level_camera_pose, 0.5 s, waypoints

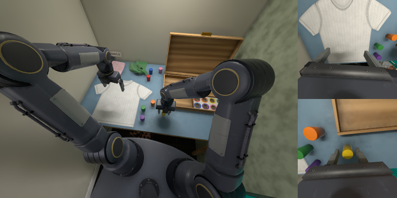R 100 667 326, 0 100 0, 99 0 -14, 53. L -214 532 431, 0 100 0, 96 0 -29, 110. Base. Head 17 57. Camera 706, 0 84 54, 100 0 0
R525667331500600500599500486053 L446633358500600500596500471110 B500500500 E500500

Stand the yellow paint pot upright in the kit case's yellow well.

R525666332500600500599500486045
